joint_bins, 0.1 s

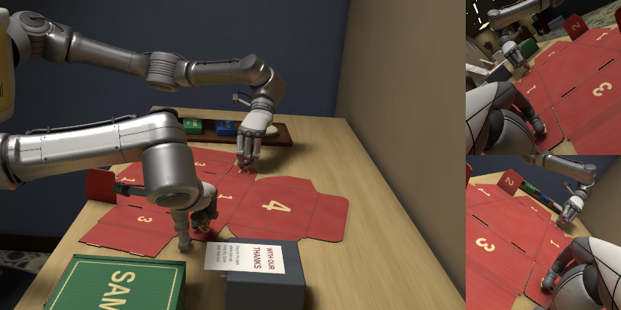R joints 65 42 -42 61 111 -80 -66, 746 -190 7, -1 21 -98, -1 98 21, 15, tips 16 29 122, 18 73 124, 7 47 80, -11 44 71. L joints 63 42 -39 65 109 -79 -63, 742 187 7, 1 -21 -98, -1 98 -21, 14, tips 16 -29 122, 18 -73 124, 7 -47 80, -11 -43 72. Torso joints 547. Base. Camera 1029 -963 473, -25 90 -35, 96 29 6

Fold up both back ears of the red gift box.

128 127 128 129 127 129 130 37 128 128 128 128 128 128 128 128 128 128 128 128 128 127 128 129 127 129 130 36 128 128 128 128 128 128 128 128 128 128 128 128 128 128 128 128
